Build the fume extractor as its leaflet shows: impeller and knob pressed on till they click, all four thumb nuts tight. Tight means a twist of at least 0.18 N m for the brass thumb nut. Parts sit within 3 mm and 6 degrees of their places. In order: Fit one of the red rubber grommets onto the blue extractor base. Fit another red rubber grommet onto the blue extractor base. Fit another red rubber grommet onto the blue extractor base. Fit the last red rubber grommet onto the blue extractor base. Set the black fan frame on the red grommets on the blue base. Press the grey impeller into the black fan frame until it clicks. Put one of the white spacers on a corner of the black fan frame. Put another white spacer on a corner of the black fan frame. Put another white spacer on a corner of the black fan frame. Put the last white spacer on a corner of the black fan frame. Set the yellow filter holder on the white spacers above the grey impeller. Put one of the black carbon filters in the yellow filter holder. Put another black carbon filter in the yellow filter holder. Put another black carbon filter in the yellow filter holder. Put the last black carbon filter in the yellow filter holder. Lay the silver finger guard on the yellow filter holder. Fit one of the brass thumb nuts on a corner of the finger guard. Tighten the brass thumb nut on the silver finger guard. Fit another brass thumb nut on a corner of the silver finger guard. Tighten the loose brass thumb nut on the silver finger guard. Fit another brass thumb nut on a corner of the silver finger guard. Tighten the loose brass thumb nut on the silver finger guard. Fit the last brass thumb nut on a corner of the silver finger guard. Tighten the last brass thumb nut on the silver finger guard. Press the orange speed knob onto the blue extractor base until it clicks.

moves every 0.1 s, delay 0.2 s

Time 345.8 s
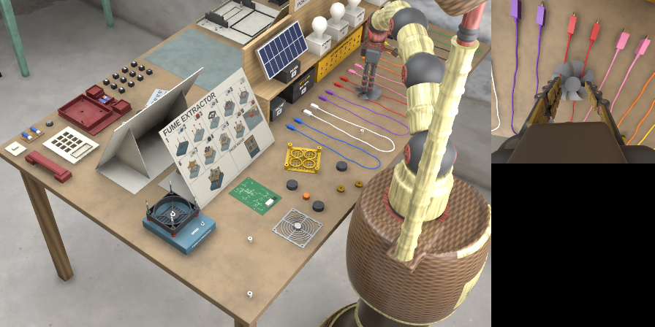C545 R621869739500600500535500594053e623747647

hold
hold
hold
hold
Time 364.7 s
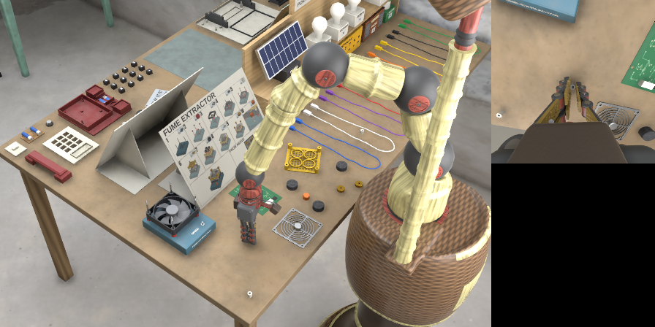C545 R505873551500600501535499594010e552709548

R473464513
R467466515
R465467516
R464466516
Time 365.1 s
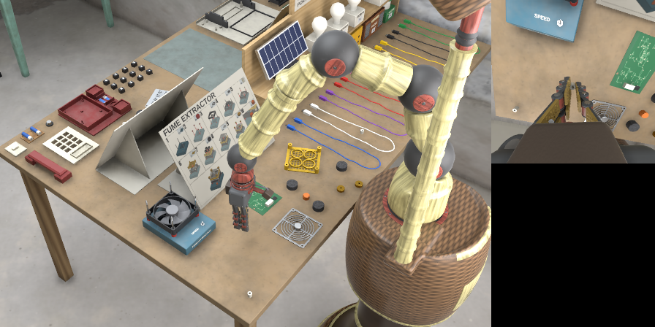C545 R500861554500600500535500594010e556703549

R465465516
R466465516500500501500
R466466516
R467469516
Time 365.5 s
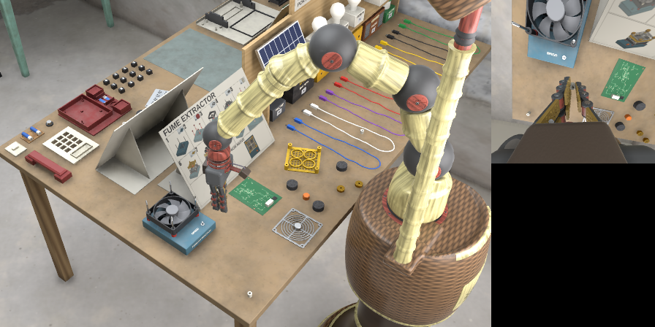C545 R482845561501600500535500594010e555701552

R471476513
R477486511
R487499507
R495508503
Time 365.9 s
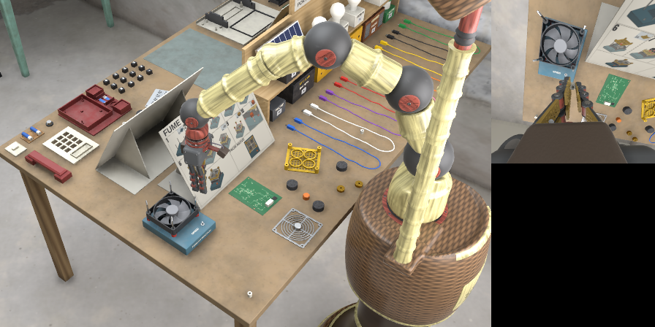C545 R469834567500600500535500594010e551701555

R500507501
hold
hold
hold
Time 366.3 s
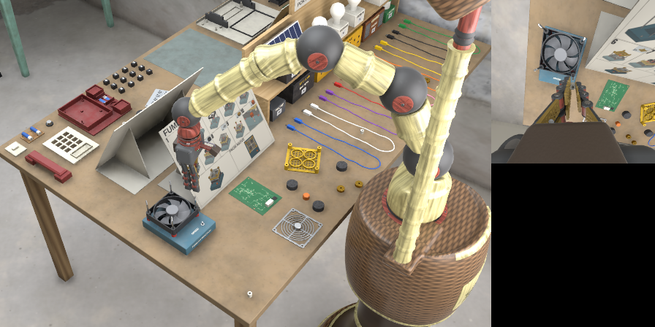C545 R463835570500600500535500594010e548704556

hold
hold
hold
R501505500
R502512500
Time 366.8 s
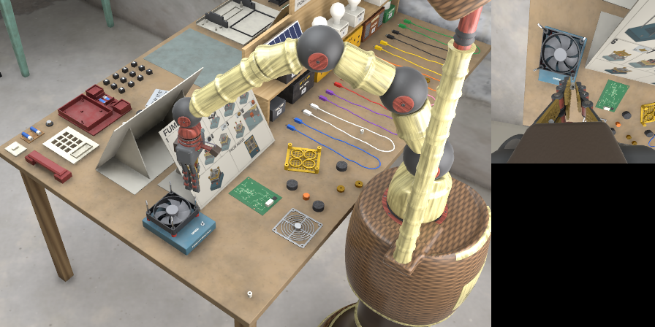C545 R463835570500600500535500594010e548704556

R502515500
R501513501
R502510501
R502508500
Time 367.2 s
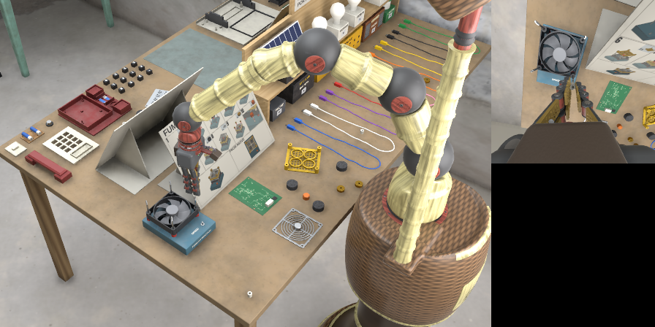C545 R463839570500600500535500594010e546707556

R502505500
R501504500
R501502500
hold
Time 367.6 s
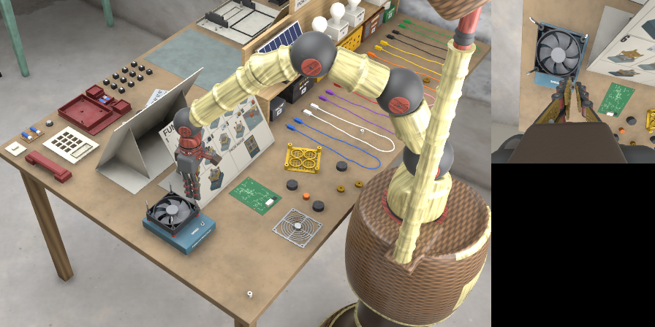C545 R463844570500600500535500594010e545709556

hold
R502497500
R502499500
R502508500
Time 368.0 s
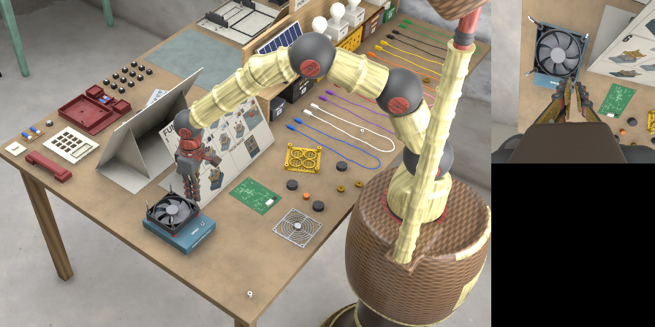C545 R463845570500600500535500594010e544709556

R501517500
R501522500
R501520501
R502514500
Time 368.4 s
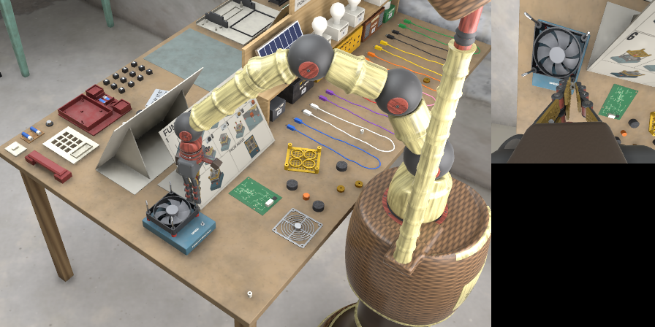C545 R463849570500600500535500594010e543712557

R502508500
hold
R501499500
hold
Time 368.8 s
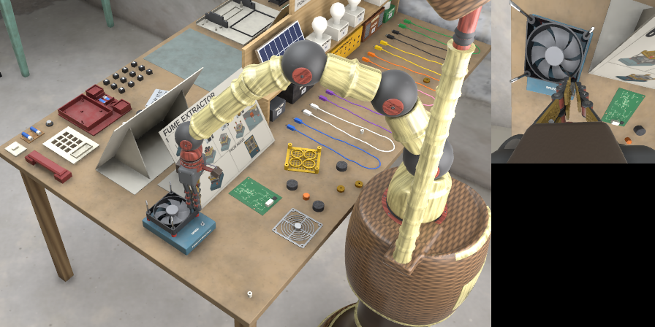C545 R463856570500600500535500594010e540716557

hold
R501499500500500500512
hold
hold
hold
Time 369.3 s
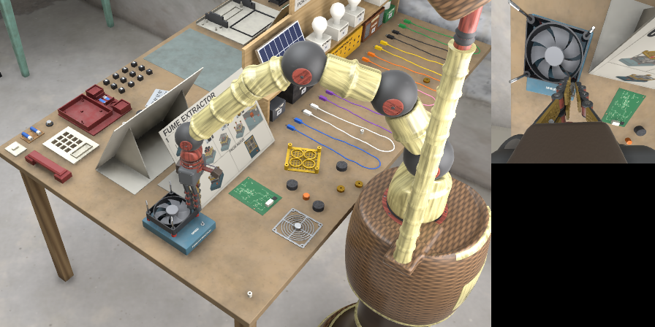C545 R463856570500600500535500594010e540716557

hold
hold
hold
hold
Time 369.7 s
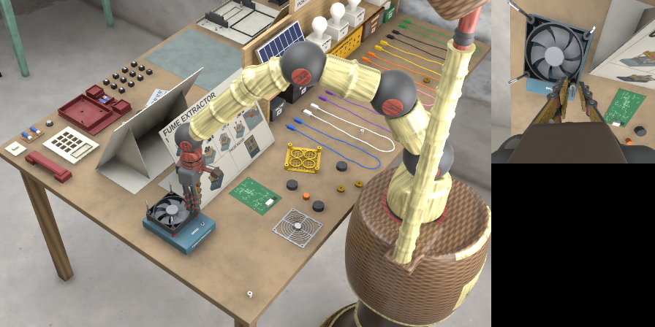C545 R463857570500600500535500594022e540716557

hold
R502488500
R502477500
R501464501
R504458502500500500503
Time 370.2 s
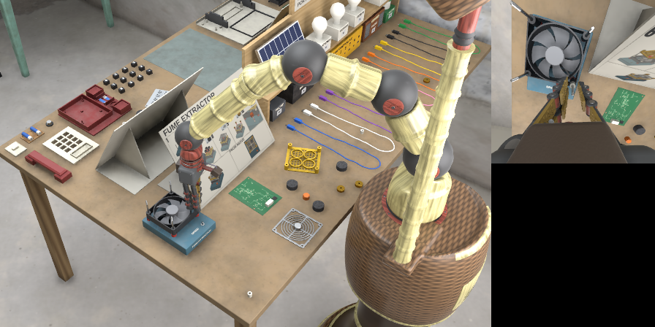C545 R463854570500600500535500594022e541715557

R511461508500499500500
R521471515500497499500
R532485523500494499500
R540497529500493500500
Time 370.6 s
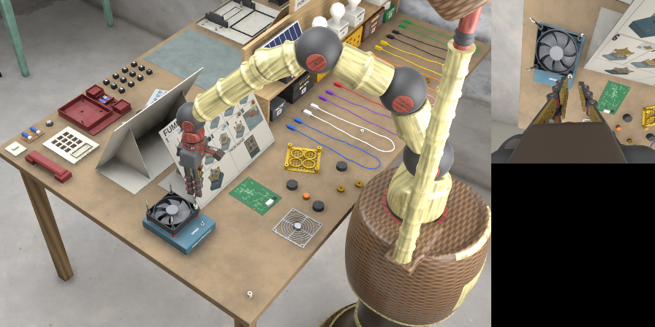C545 R465840571499600500534500594023e548706557

R544503531500493500500
R545504531500492499500
R544504531500492499500
R544504532500493499500
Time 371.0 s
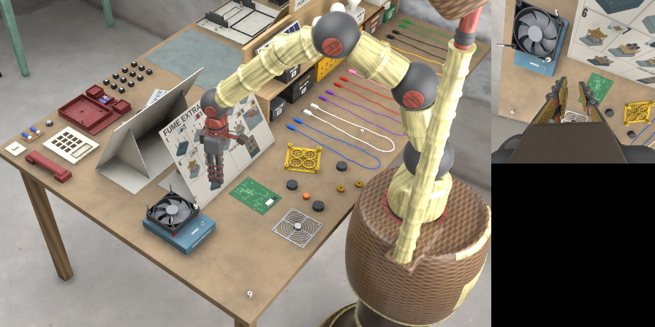C545 R483837585499600500523500597025e558699562

R544503532500493500500
R545504531501492500500
R545504532501492499500
R545504532501493499500
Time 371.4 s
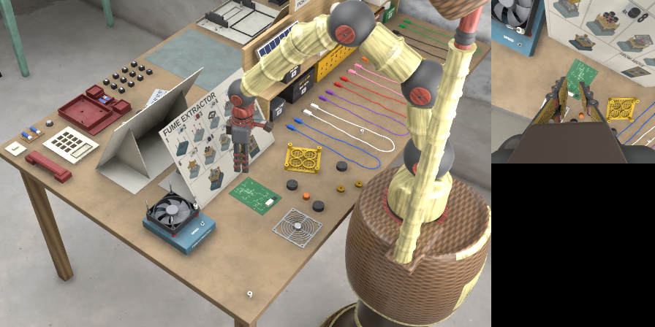C545 R499840597500600499514501599025e567695568

R544504532500493499500
R544503532501492499500
R545504532501492499500
R545504531501493500500
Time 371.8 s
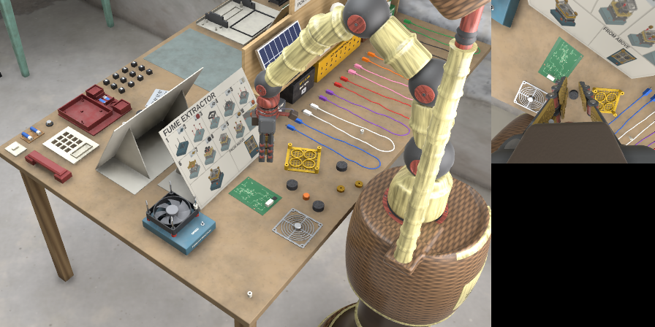C545 R520842613500600499501501600025e576693574

R544504531501493500500
R544503532501492499500
R544504533501492499500
R544504533501493499500
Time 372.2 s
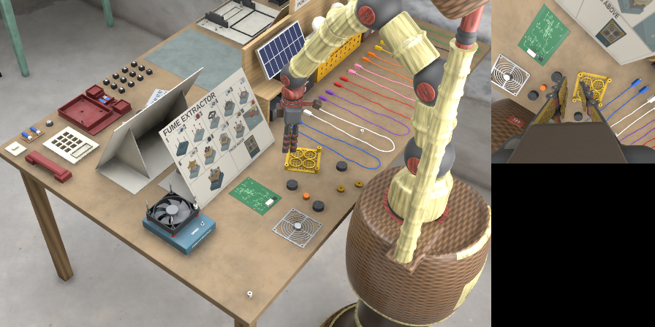C545 R539845626499600500489500599025e584692581

R544504532500493499500
R544504531501492499500
R544504532501492499500
R544504531501493499500
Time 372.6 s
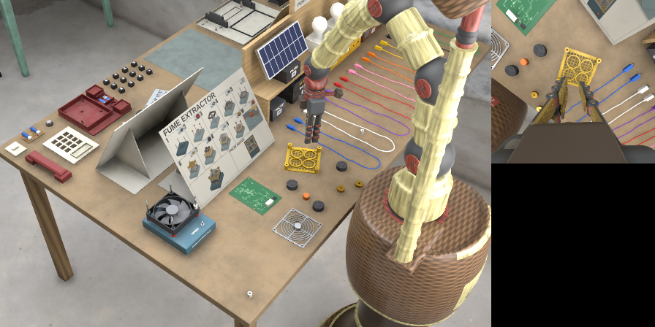C545 R558847641499600499478501598025e592693589

R544504532501493499500
R543504532501492499500
R543504532501492499500
R543504531501493499500
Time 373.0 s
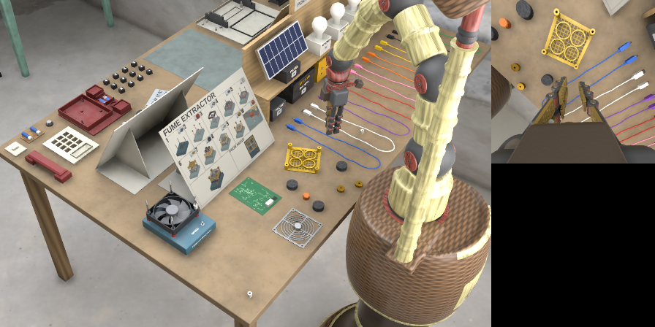C545 R577849655499600499467500594025e600695597

R543504531501493499500
R543504531501493499500
R541503529501493499500
R536504526501493499500
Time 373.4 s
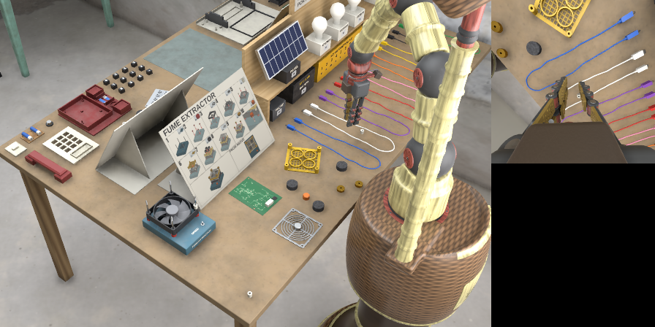C545 R595852669499600499456500590025e609699605

R524509518
R512512509501498499500
R504508503
hold
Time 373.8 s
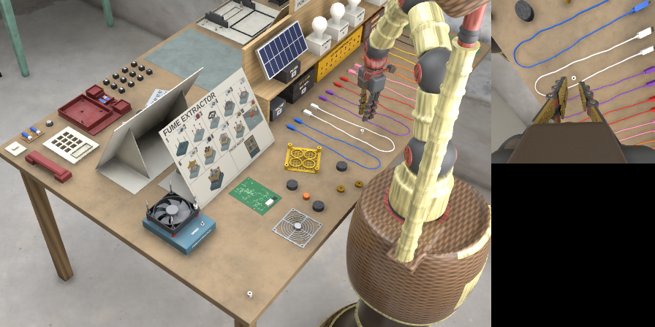C545 R608855679499600499450500586025e616704613

R500498499
hold
hold
hold
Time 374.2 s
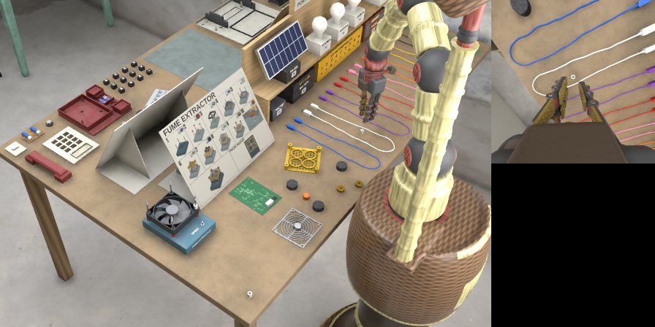C545 R609857679500600500449500586025e616705614

R499499499
R498499498
hold
R500498498
hold
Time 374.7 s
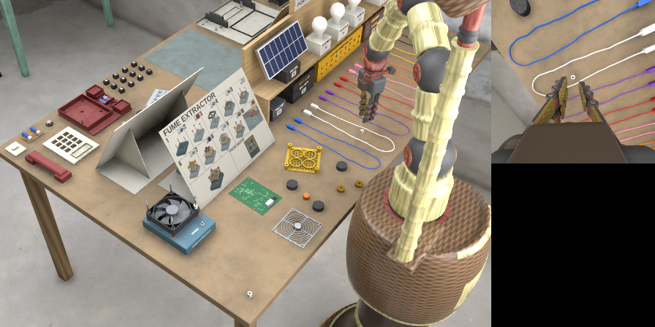C545 R609857679500600500449500586025e616706614

hold
R500506499
R500514499
R500523498
R500527499
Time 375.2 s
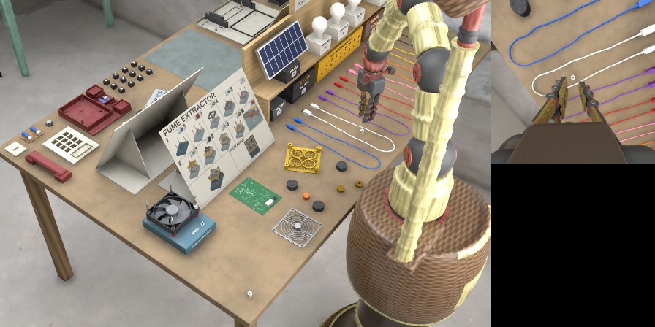C545 R608858679500600500449500586025e616706615

R500526498
R500520499
R500513498
R500507498
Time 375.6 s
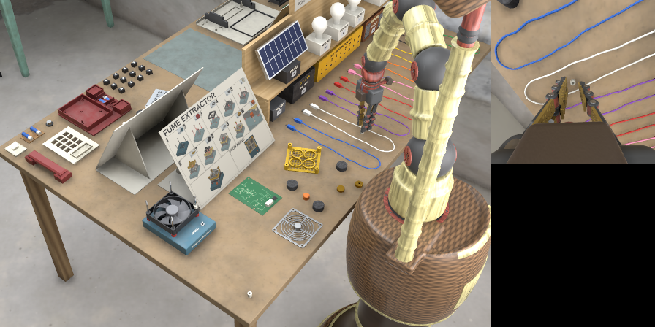C545 R608870679500600500449500586025e615714621

R500502498
hold
hold
R500498499500500500475
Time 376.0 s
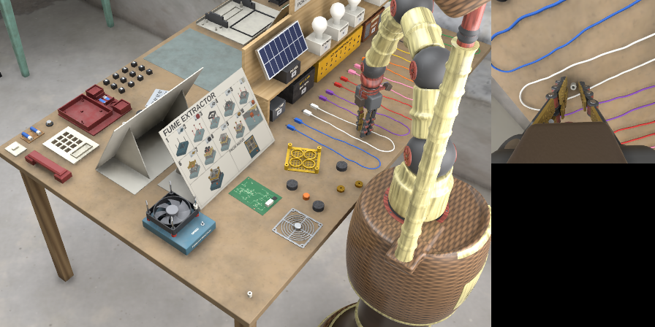C545 R608875679500600500449500586025e615717623

hold
hold
hold
hold
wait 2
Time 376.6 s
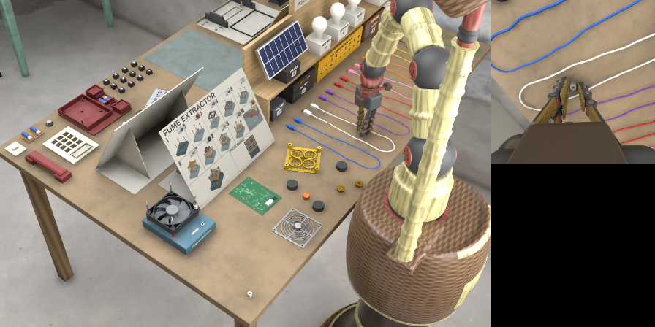C545 R608874679500600500449500586020e615717623

hold
hold
hold
hold
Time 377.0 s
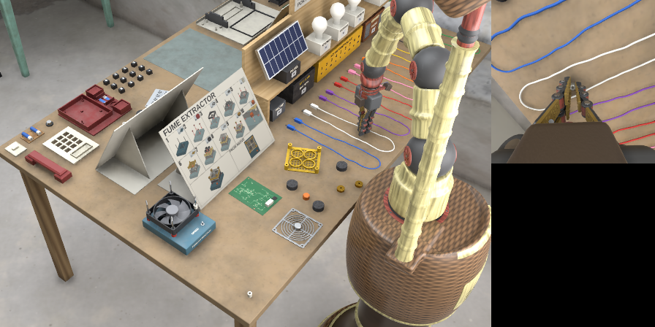C545 R608874679500600500449500586009e615717623

hold
R499489498
R496479496
R486474488
R475476478
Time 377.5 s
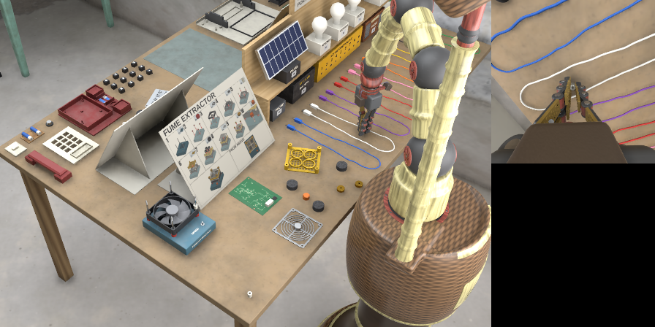C545 R608873679500600500449500586009e615716622

R465481471
R460486467
R458489465
R458489465
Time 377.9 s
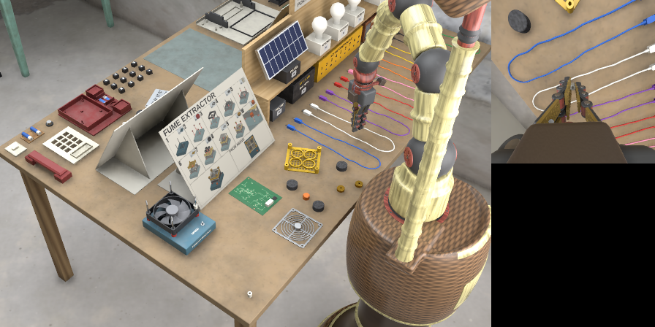C545 R600864673500600501449500586008e610707613

R459489465
R459489465
R458489465
R457489466
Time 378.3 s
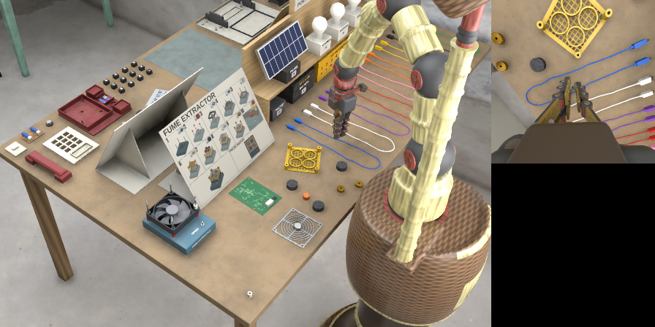C545 R580859656501600501449500586008e600701604

R457489466
R458489465
R458489465
R458489466
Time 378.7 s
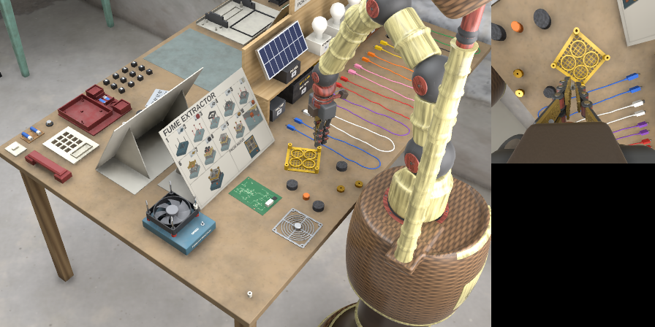C545 R564856643501600501449500586008e591697594

R458489466
R458490465
R457489466
R458489466
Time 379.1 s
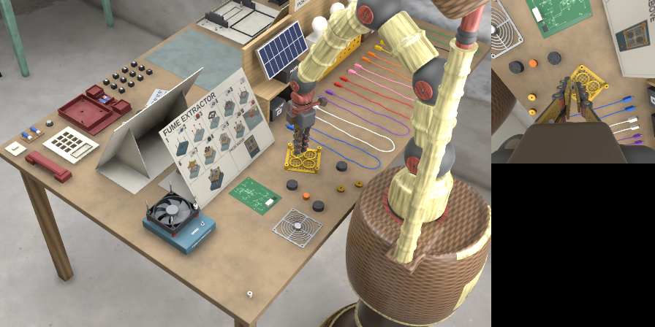C545 R543851626501600501449500586008e584695584

R458489467
R458489467
R458489466
R458489467
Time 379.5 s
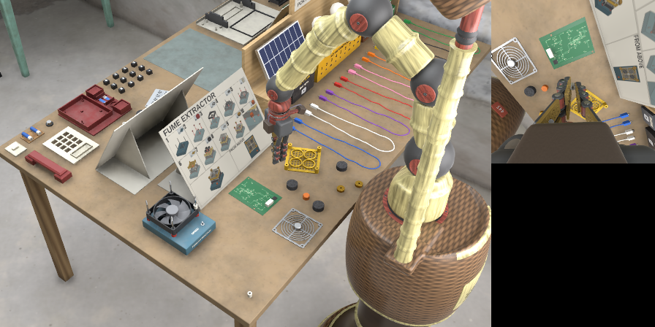C545 R525846611501600501449500586008e577694575

R458489467
R458489467
R458489467
R459489467
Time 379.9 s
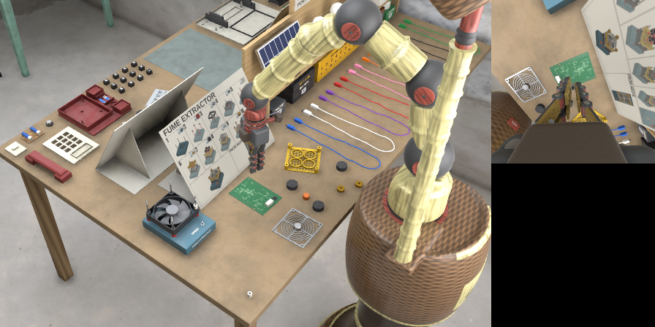C545 R509843598501600501449500586008e569694568

R458488467
R458489467
R458489467
R458489467
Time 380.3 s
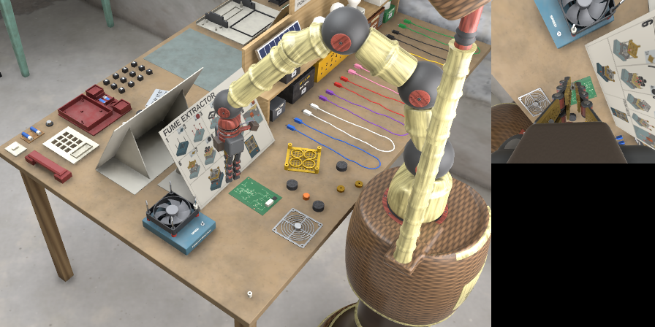C545 R488838582501600500449500586008e561696561

R459489467
R459489467
R459488467
R460489467
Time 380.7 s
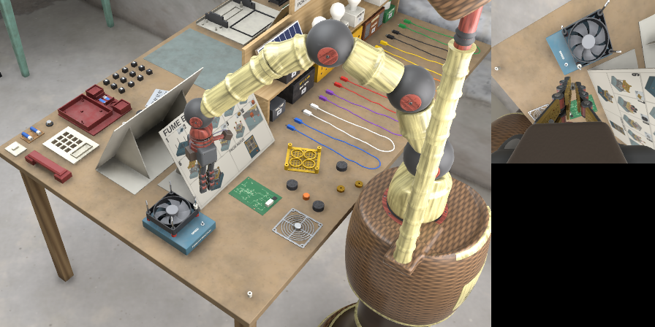C545 R469834567501600500449500586008e552701554

R465494471
R471501476
R483509486
R494512494
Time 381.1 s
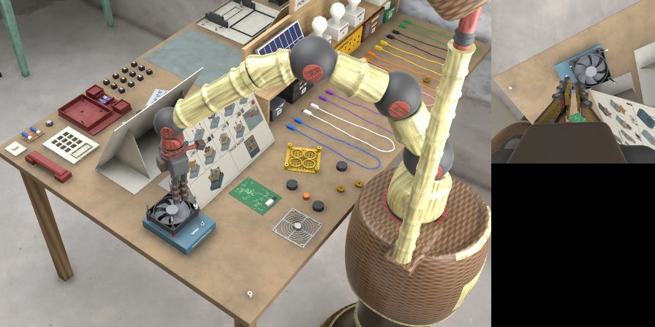C545 R454830554501600500449500586008e543708548

R501508499
hold
hold
hold
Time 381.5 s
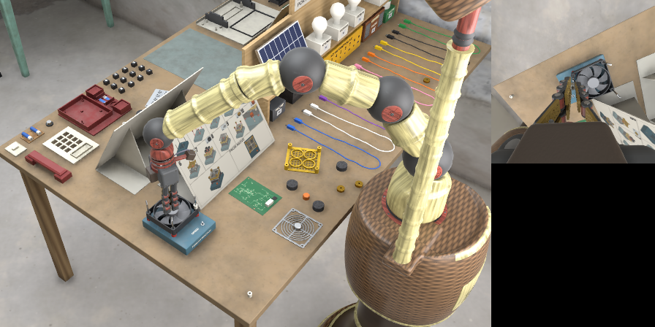C545 R447835549500600500449500586008e538712546

hold
hold
hold
R503498501
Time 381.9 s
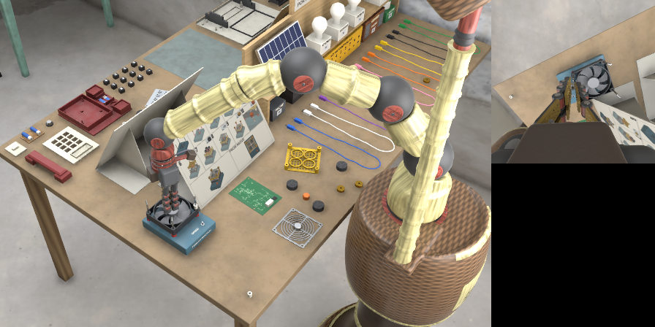C545 R447835549500600500449500586008e538712546

R503498502
hold
hold
R502498500
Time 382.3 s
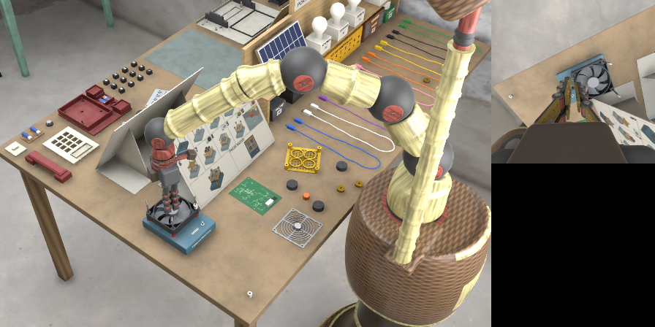C545 R447835549500600500449500586008e539712546

hold
R502501500
R501507500
R501512500
R501514500
R502512500
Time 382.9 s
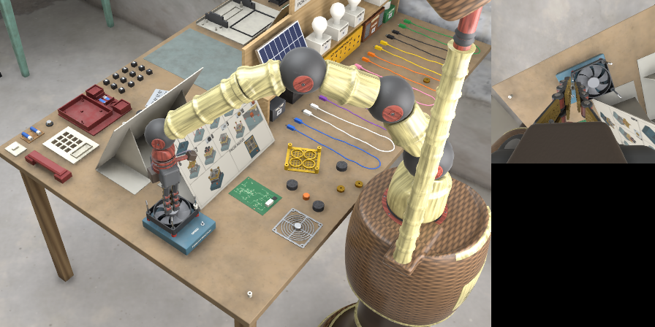C545 R447836549500600500449500586008e538713546

R502509500
R502506500
R502505500
R502503500
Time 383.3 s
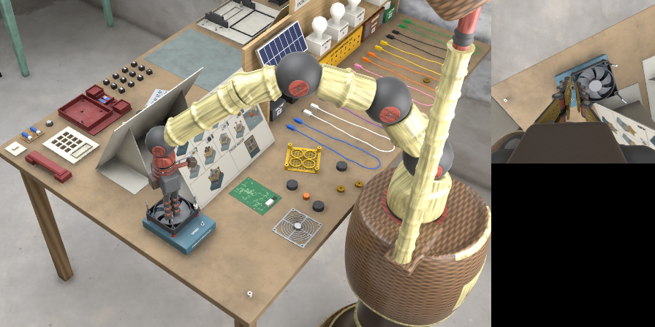C545 R447843549500600500449500586008e536716546

R502501500
hold
hold
hold
